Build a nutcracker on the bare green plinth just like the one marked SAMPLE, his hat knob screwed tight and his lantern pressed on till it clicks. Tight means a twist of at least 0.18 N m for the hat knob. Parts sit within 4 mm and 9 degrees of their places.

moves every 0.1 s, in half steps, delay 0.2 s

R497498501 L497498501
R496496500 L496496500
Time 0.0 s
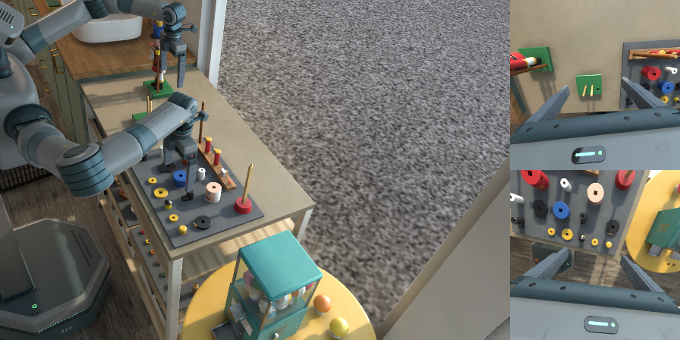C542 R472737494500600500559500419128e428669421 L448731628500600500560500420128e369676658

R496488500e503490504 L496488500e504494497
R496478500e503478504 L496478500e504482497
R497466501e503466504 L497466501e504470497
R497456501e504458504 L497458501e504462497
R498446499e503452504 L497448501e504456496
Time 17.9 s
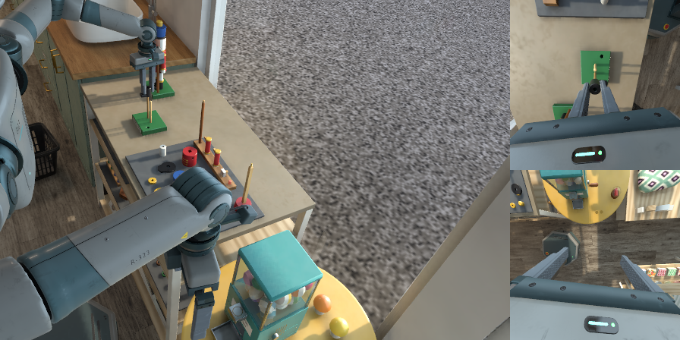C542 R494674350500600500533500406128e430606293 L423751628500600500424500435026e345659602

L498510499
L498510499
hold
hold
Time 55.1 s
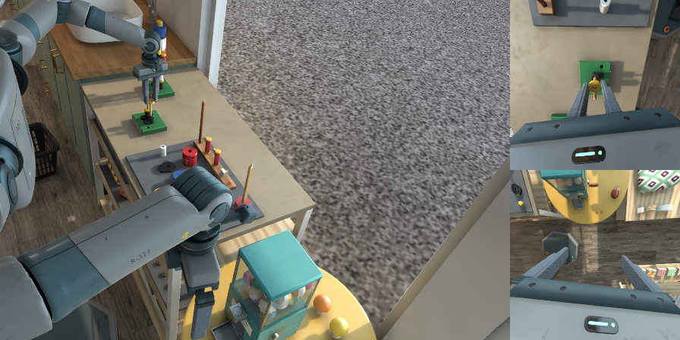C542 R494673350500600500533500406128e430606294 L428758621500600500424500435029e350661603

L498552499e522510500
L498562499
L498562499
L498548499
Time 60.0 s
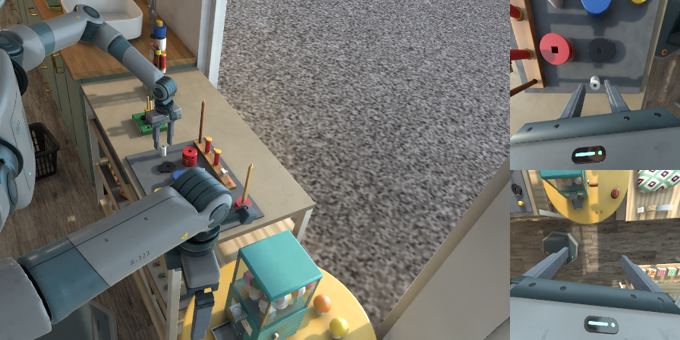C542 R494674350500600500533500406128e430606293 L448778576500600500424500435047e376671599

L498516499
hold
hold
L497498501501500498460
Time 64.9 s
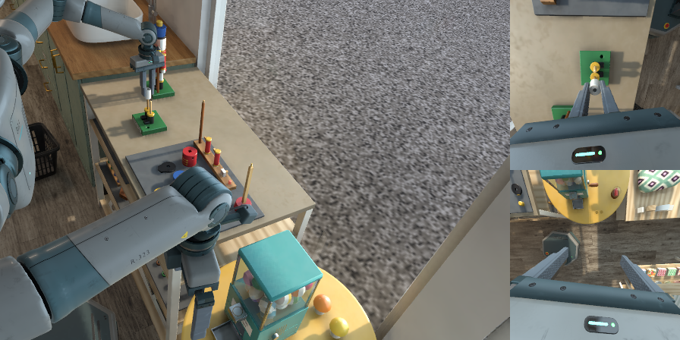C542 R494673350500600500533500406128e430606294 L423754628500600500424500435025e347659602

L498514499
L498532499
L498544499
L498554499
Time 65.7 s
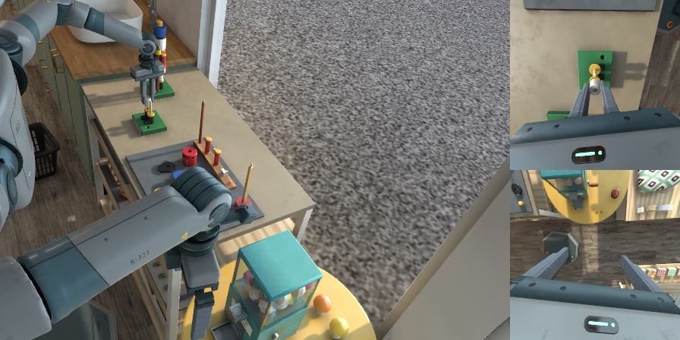C542 R494674350500600500533500406128e430606294 L423765628500600500424500435025e350662602

hold
hold
hold
L500500500500500500521
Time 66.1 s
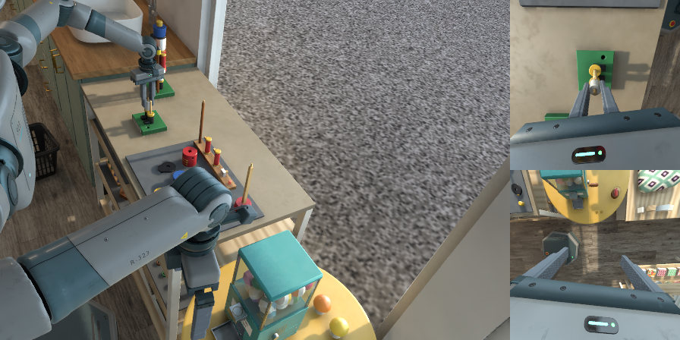C542 R494674350500600500533500406128e430606294 L423768628500600500424500435025e351663602

hold
hold
hold
L499494497
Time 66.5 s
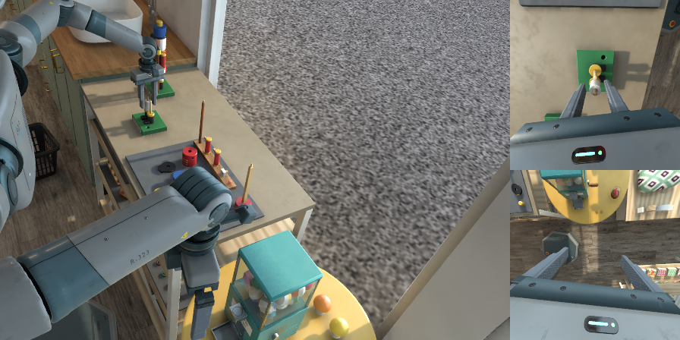C542 R494673350500600500533500406128e430606294 L423768628500600500424500435046e351663602

L499486497
L501476494
L512466479
L528464462
L548480439
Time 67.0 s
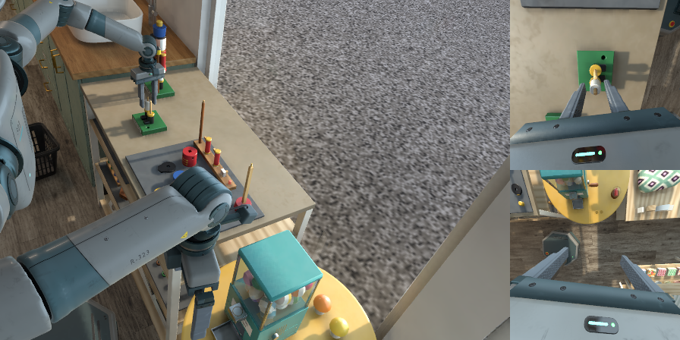C542 R494673350500600500533500406128e430606294 L424767628500600500424500435046e351662602

L562498421
L572512409
L578516402e570512495
L579514401e578512492
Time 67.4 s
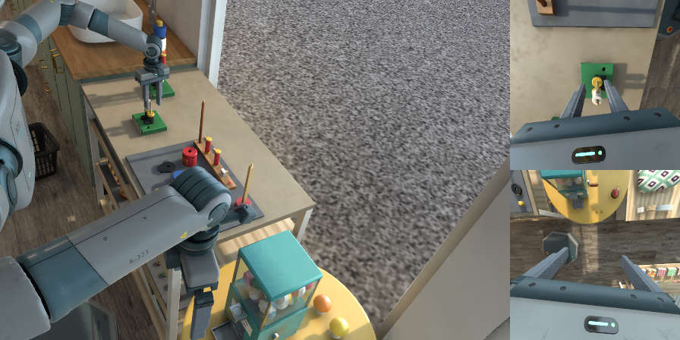C542 R494673350500600500533500406128e430606294 L431763619500600500424500435046e354662603

L578510398e581510489
L578506398e588510486
L579502399
L579500399
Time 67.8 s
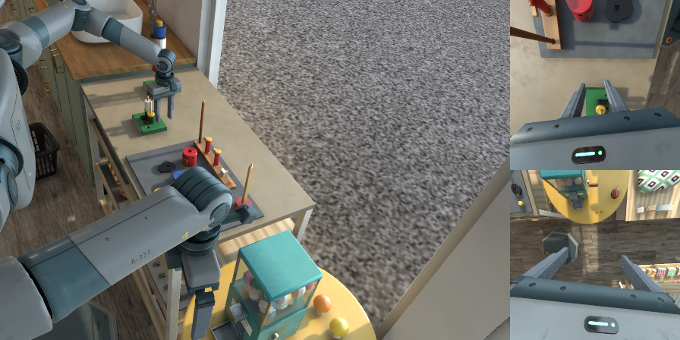C542 R494673350500600500533500406128e430606294 L446766601500600500424500435046e368664601

L579502399
L579502399
L579504399e597512463
L579504401e599510458
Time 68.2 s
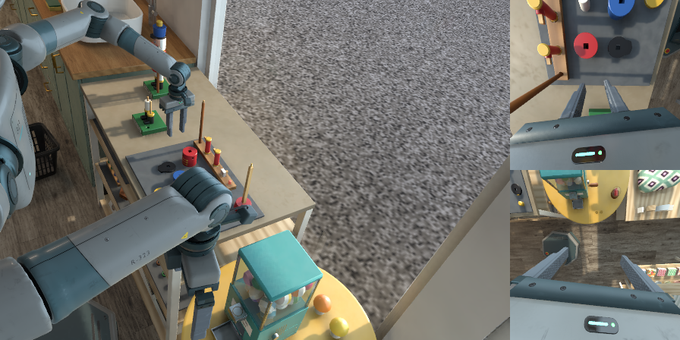C542 R494674350500600500533500406128e430606293 L459766585500600500424500435046e384667598

L579506401e597512452
L578506402e596516447
L573508407
L561520423
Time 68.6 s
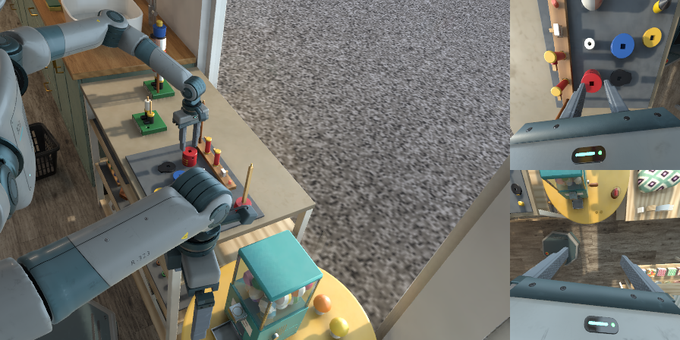C542 R494674350500600500533500406128e430606293 L476768564499600500424500435046e401669591

L546530440
L526536466
L512530486
L501518498
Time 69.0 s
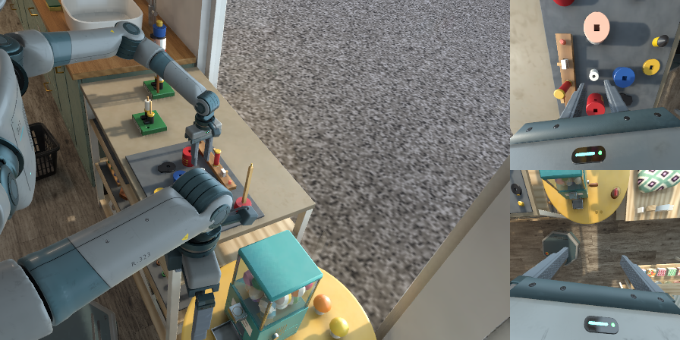C542 R494674350500600500533500406128e430606293 L488771550499600500424500435046e415673581

L497508501
hold
hold
hold
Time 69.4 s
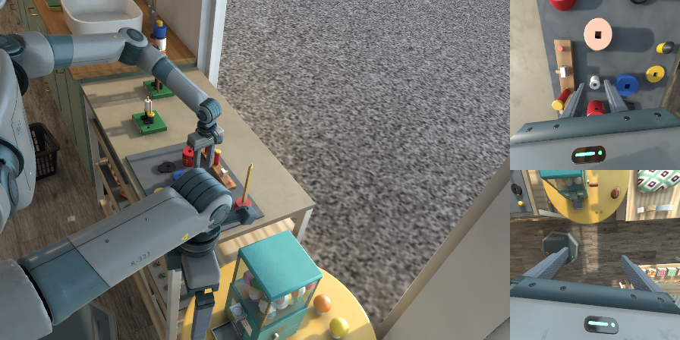C542 R494674350500600500533500406128e430606293 L490775548500600500424500435046e417676579

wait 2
L496498503
hold
L496498503
hold
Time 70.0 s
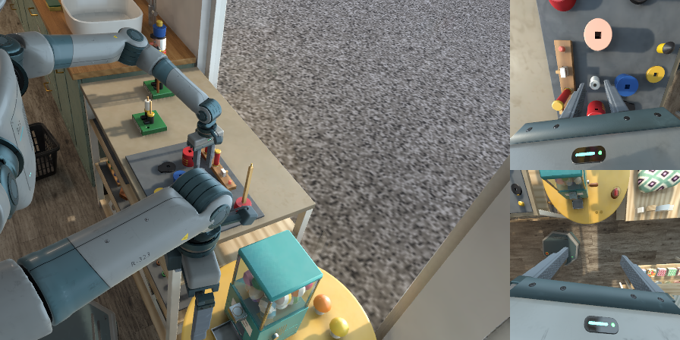C542 R494674350500600500533500406128e430606293 L490776548500600500424500435046e417676579

hold
L497506501
L497516501
L497530501
L497538501
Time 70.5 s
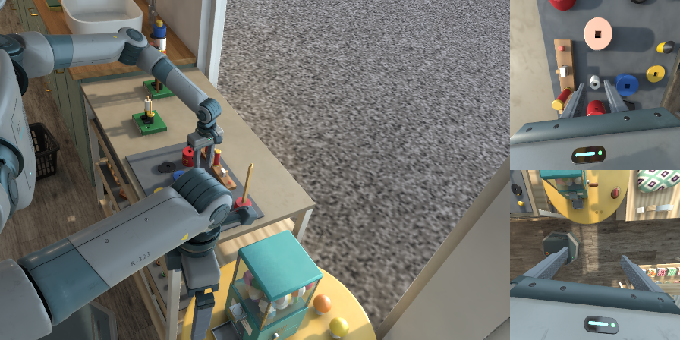C542 R494674350500600500533500406128e430606293 L490776548500600500424500435046e417676579

L497538501
L497528501
L497514501
hold
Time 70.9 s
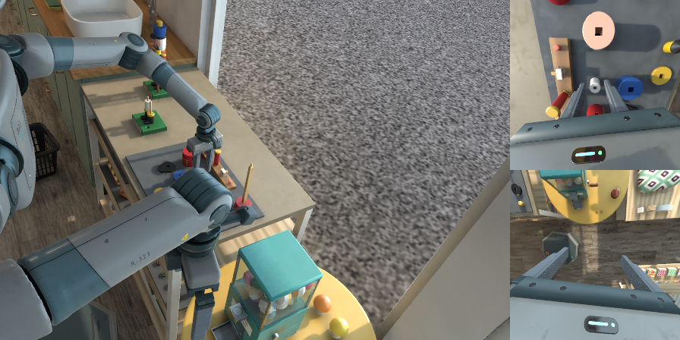C542 R494674350500600500533500406128e430606293 L489782548499600500424500435046e418680578

hold
L497500501500500500460
L497500501500500500460
L497498501500500500462
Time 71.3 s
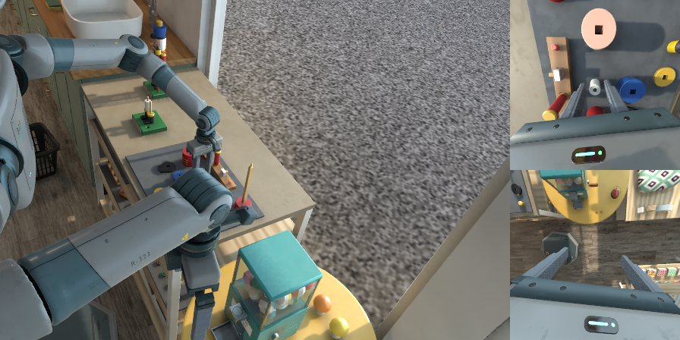C542 R494674350500600500533500406128e430606293 L489784548500600500424500435046e418681577

hold
L497498501
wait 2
L497488501e502490501
L495474502e499480506
L483454512
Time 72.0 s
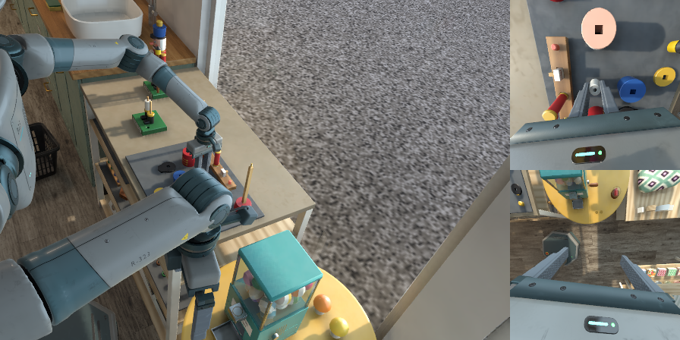C542 R494674350500600500533500406128e430606293 L489784548500600500424500435025e418681577

L467438522
L445426538
L428420549
L418420557
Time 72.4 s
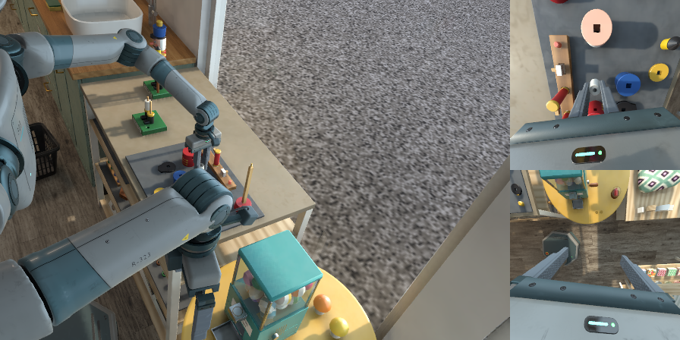C542 R494674350500600500533500406128e430606293 L487777550500600501424500435025e415676581

L413420562e410448556
L412428565e406454549
L411436572e402456545
L412448579
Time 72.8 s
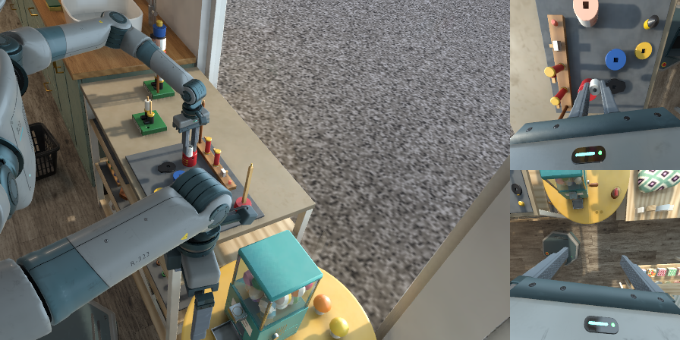C542 R494674350500600500533500406128e430606293 L474763559501600501424501435025e400667592

L412458586
L412468592
L412476595
L417482599
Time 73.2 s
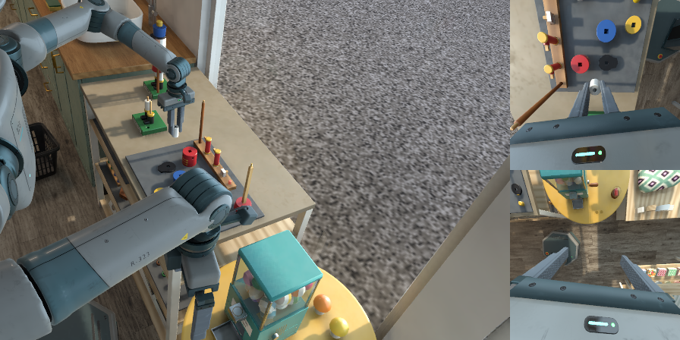C542 R494674350500600500533500406128e430606293 L460754571500600500424501435025e380660599

L421484604
L427486607e423486506
L432486609
L443484610
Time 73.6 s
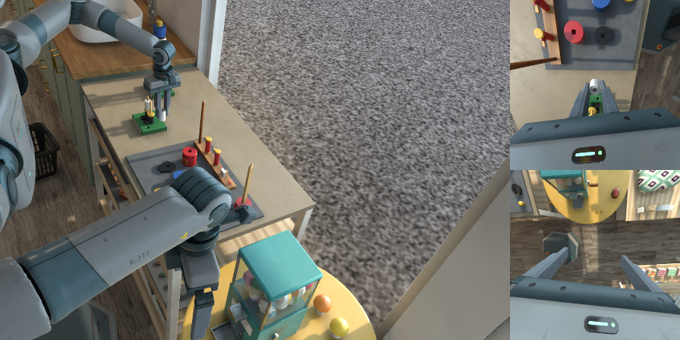C542 R494674350500600500533500406128e430606294 L443749591500600500424500435025e362659602

L448486608
L458494593
L465506574
L478516545
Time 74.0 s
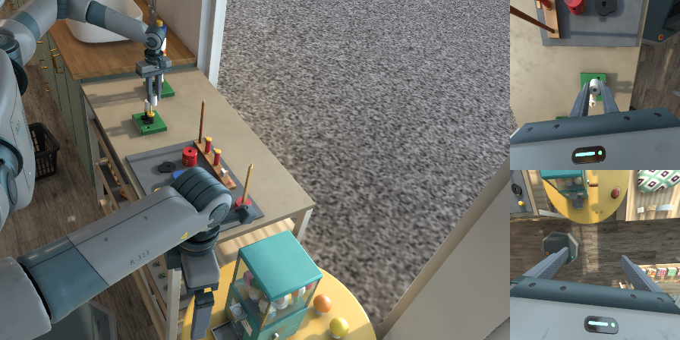C542 R494674350500600500533500406128e430606294 L432747611500600500424500435025e350657603

L489522521
L496516504
hold
L498500499
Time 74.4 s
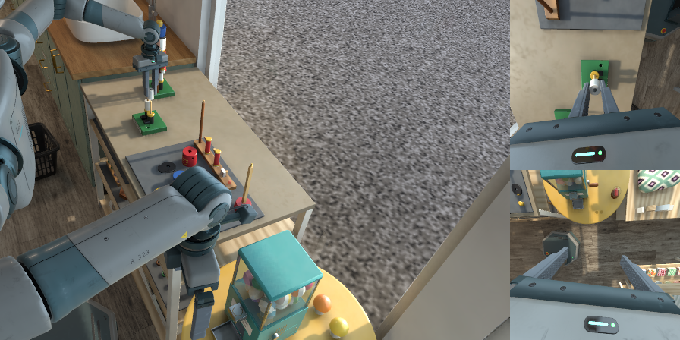C542 R494673350500600500533500406128e430606294 L427749621500600500424499435025e348658603

hold
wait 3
L500498496
hold
hold
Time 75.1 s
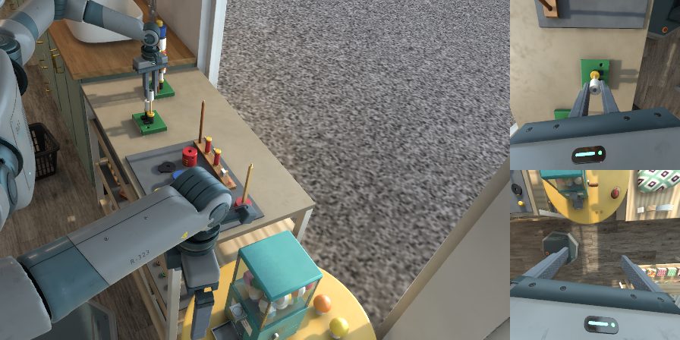C542 R494673350500600500533500406128e430606294 L427751622500600500424500435025e348658603

hold
hold
L498500499
L498504499
L499508497
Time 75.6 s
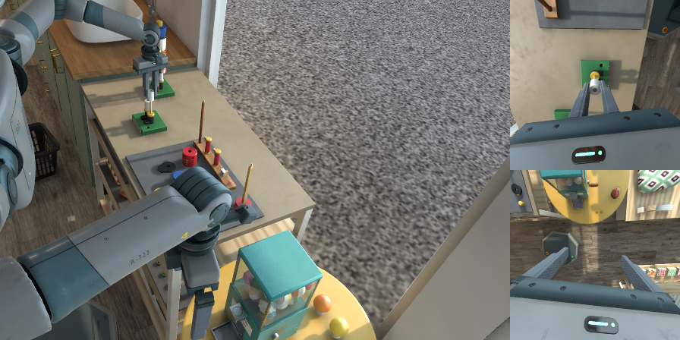C542 R494673350500600500533500406128e430606294 L428751621500600500424500435025e348658603

L499510497
L498512499
L498510499
hold
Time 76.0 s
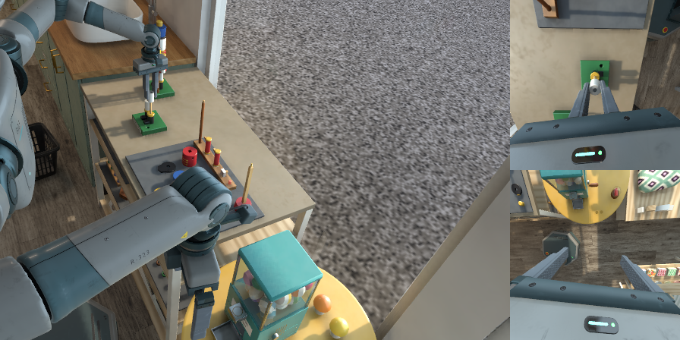C542 R494673350500600500533500406128e430606294 L428752621500600500424500435025e349659603

hold
hold
L498506499
L498514499
L498530499
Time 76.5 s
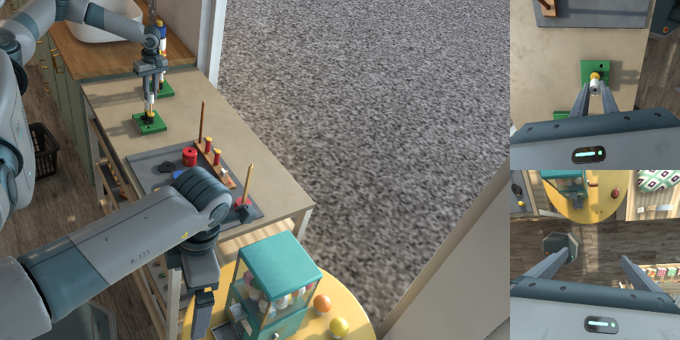C542 R494673350500600500533500406128e430606294 L428754621500600500424500435025e349659603

L499544497
L498554499e522510500
L498554499
L499542497
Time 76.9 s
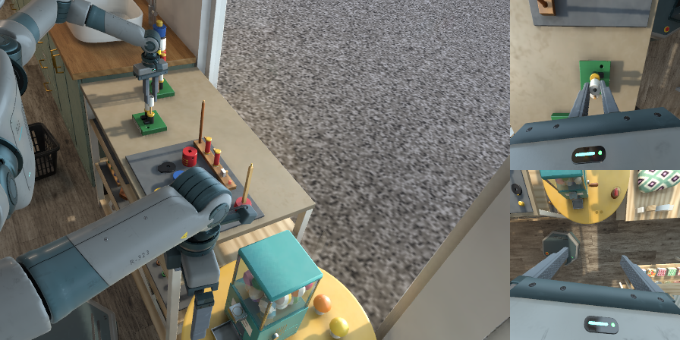C542 R494673350500600500533500406128e430606294 L428758621499600500424500435025e351660603

L501530498
hold
hold
L498500499
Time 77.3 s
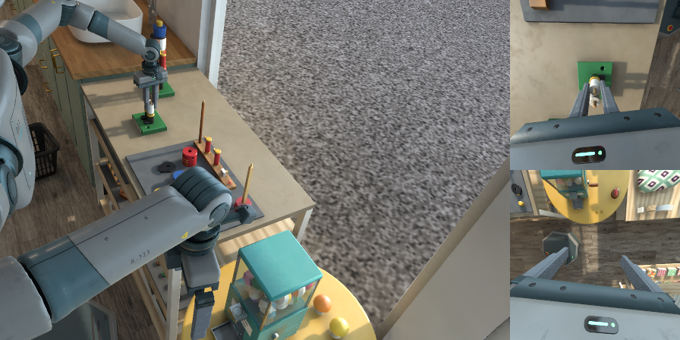C542 R494674350500600500533500406128e430606294 L428767621499600500424500435025e354662602

hold
hold
L498498499500500500521
hold
hold
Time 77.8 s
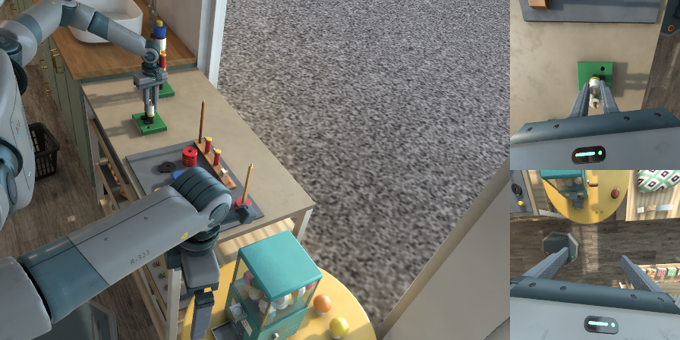C542 R494674350500600500533500406128e430606294 L428768621500600500424500435025e354662602

hold
L499492497
L499482497
L505468489499498497500
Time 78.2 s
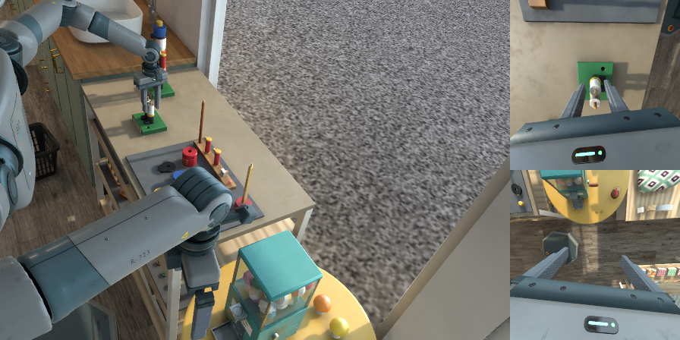C542 R494673350500600500533500406128e430606294 L428768621500600500424500435046e354662602

L518454478497492496500
L538452456496486496500
L558462433494478495500
L571476415492474494500
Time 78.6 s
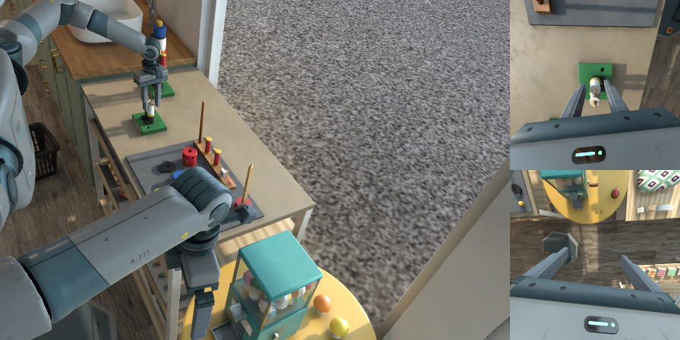C542 R494673350500600500533500406128e430606294 L429763619501600500425500434046e352661603

L580482406493470492500
L581484400493468492497e553496497
L579486396492466489500
L572486391493466487500
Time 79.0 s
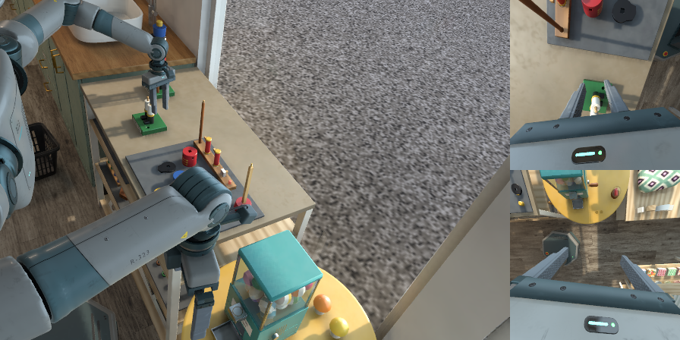C542 R494674350500600500533500406128e430606294 L441758606505600496436500423046e358661602

L565490387493466487500
L555494385493466487500
L548500381493466487500
L538504378495466488496e547514490
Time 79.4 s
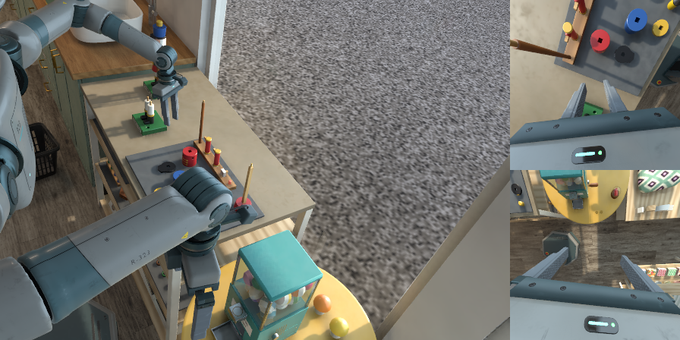C542 R494673350500600500533500406128e430606294 L455756587513599494454501411043e367661602

L530506377496466487500e550510489
L524508376496466487500e551518487
L520510376496466487500e558530482
L523510377496466487496e568538476
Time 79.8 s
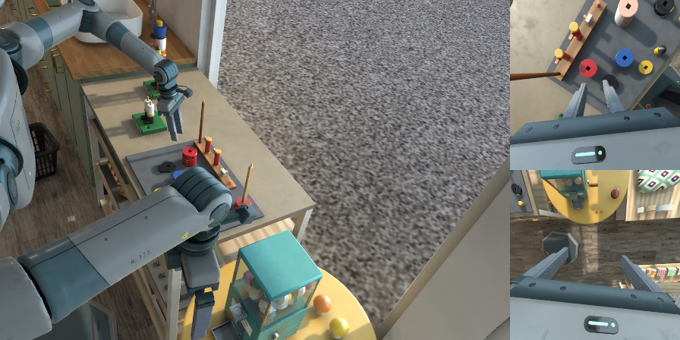C542 R494673350500600500533500406128e430606293 L463756568520598495471501404039e375663600

L531510379498464486500e583542468
L546510385498464486500
L561510392498462486500
L577510404500464487500
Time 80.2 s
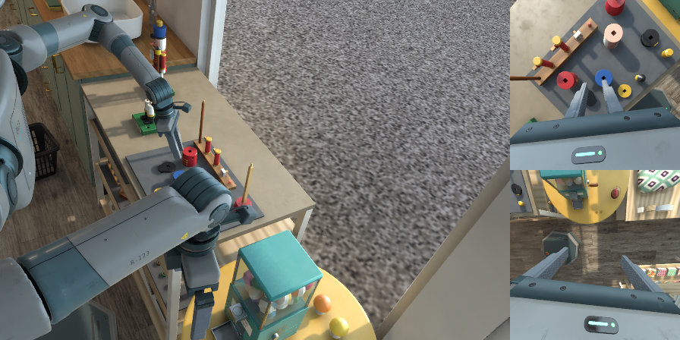C542 R494673350500600500533500406128e430606294 L468759543530595499496501400035e387669596

L590508418501464485500e613546427
L602508435503468486497
L611504448502470487500
L615504461504472488500
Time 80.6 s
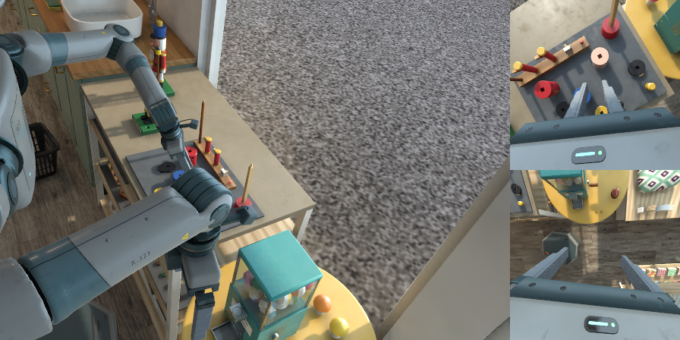C542 R494674350500600500533500406128e430606294 L482761524537593507519500402035e407679585

L618504469503472490500e589518415
L620504475505474489500
L619504477505476489500
L607510482504480491500
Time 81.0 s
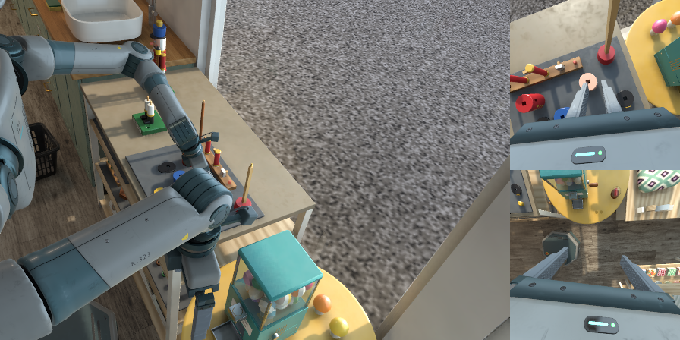C542 R494674350500600500533500406128e430606293 L503763516541590516537500407032e424684571

L589520491504484493500
L564526501503488495500
L539528506e518514464
L518520509e509508482
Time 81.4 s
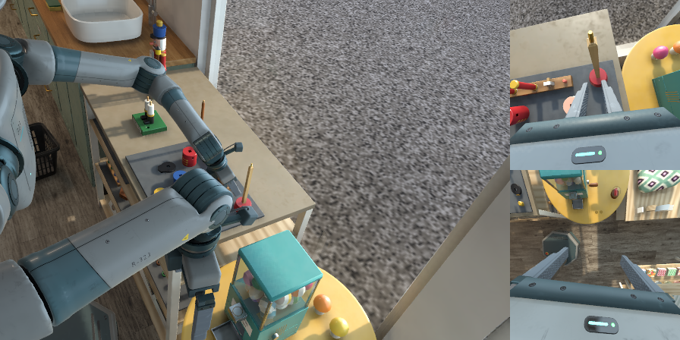C542 R494674349500600500533500406128e430606293 L523765512542587524549501413032e436687555

L505510507e504502493
hold
hold
hold
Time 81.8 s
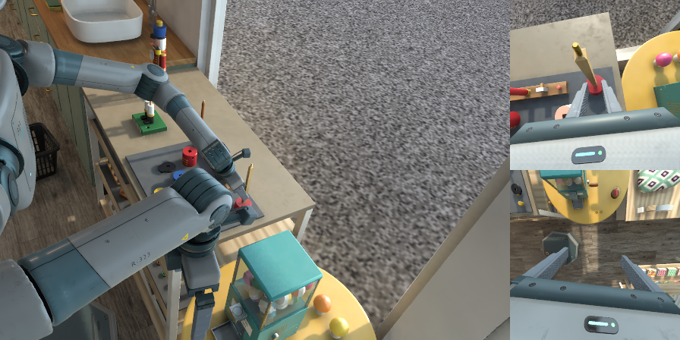C542 R494674350500600500533500406128e430606293 L529769513542587526552501415032e439689550

hold
hold
L496500503
L496500504
hold
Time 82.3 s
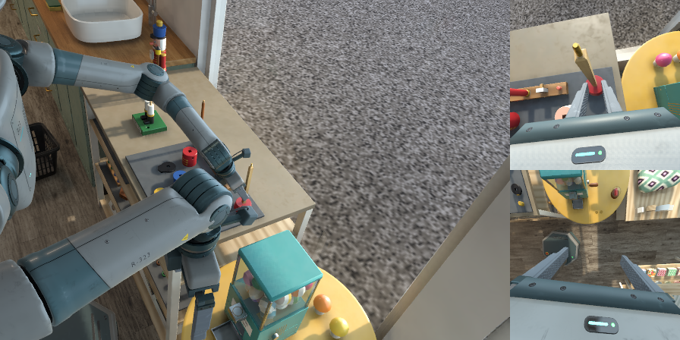C542 R494674350500600500533500406128e430606293 L529769513543587526552501414032e439689551

hold
hold
L500506504
L504516506
L509528509
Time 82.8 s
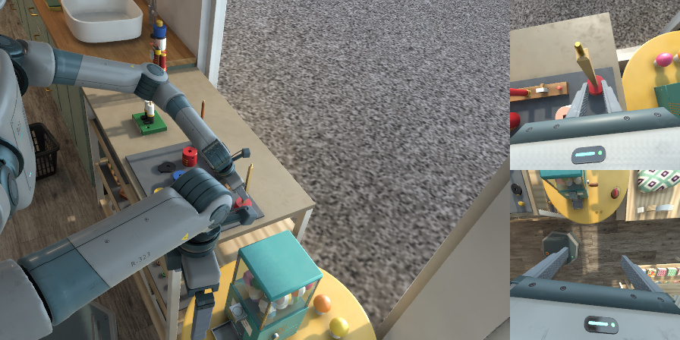C542 R494674350500600500533500406128e430606293 L529769513543587526552501414032e439689551

L514534512
L514532512
L512526508
L504514504499502497500
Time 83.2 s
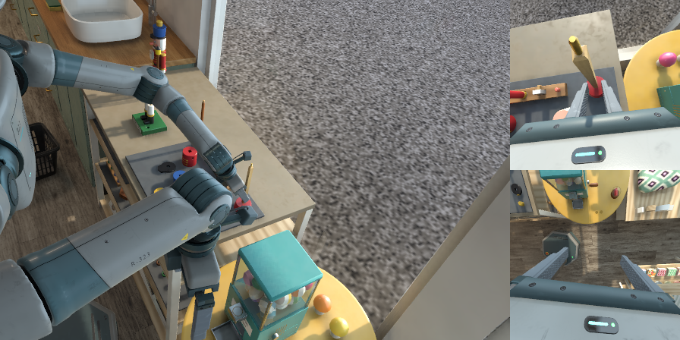C542 R494674350500600500533500406128e430606293 L531774515542587526552501414032e439691549

hold
L498498504
L497498501500500500468
hold
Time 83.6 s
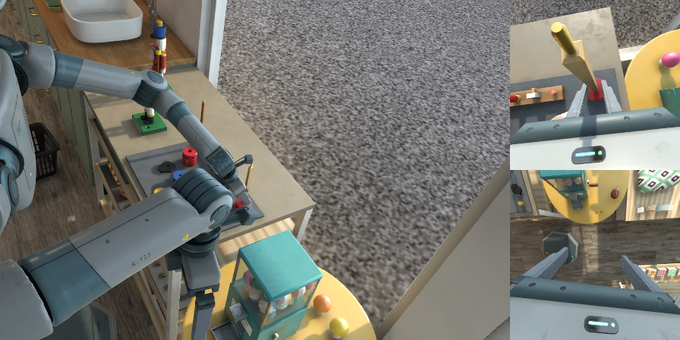C542 R494674350500600500533500406128e430606293 L533778516543586526551500414032e439694548

hold
hold
hold
hold
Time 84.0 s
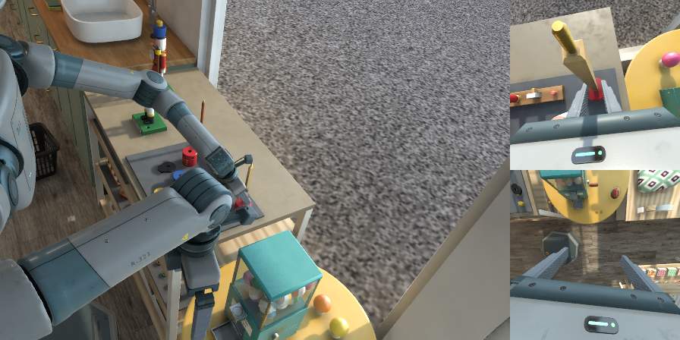C542 R494674350500600500533500406128e430606293 L533778516543587526551500414017e439694548

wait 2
L496486503
L495474506
L485456521e495472529
L470444538
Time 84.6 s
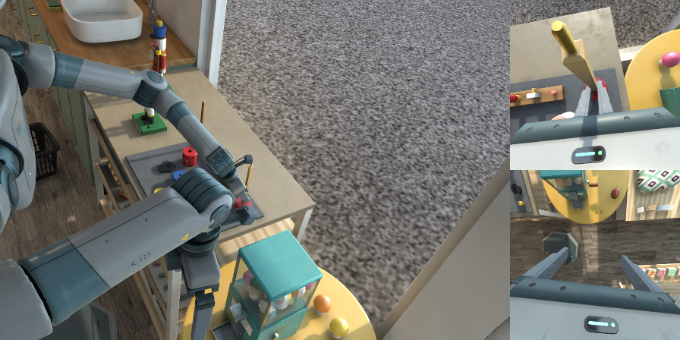C542 R494674350500600500533500406128e430606293 L533777516543587526551500414012e439693548

L451438563
L437436581
L430438595e439458590
L429438597e430456590
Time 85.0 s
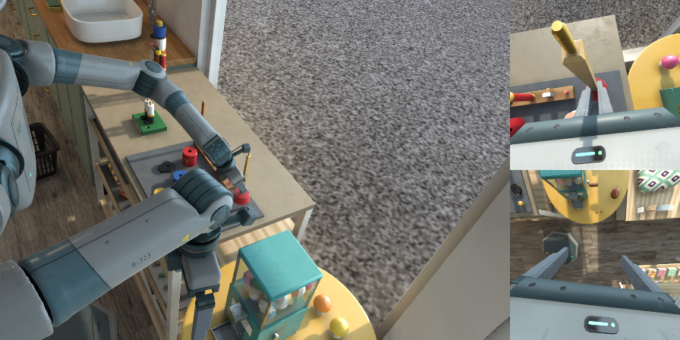C542 R494674349500600500533500406128e430606293 L528768522543586526551500414012e435688557

L425440597e426456586
L421442595e419460582
L419446596e412460579
L414452596e405464573
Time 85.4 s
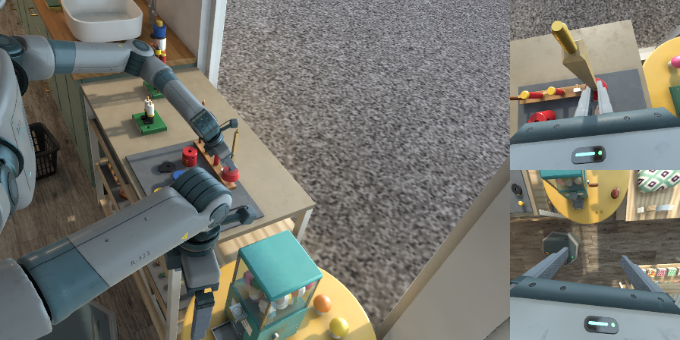C542 R494674350500600500533500406128e430606293 L516758538544586526551500414012e422680574

L409458593e399466568
L405466591e395468562
L402472590
L399476586
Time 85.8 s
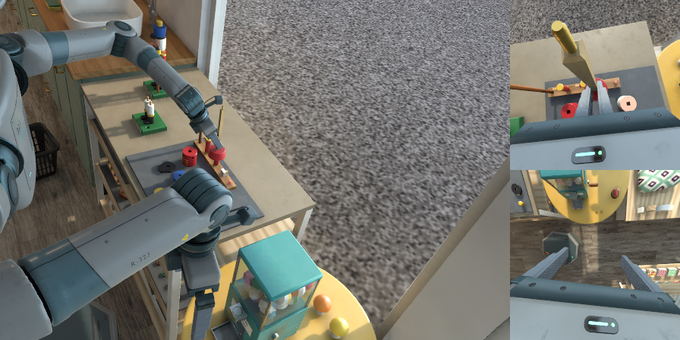C542 R494674350500600500533501406128e430606293 L501749555543586526551500414012e404673588

L395480584
L394484583
L395488584
L397488585e377470522
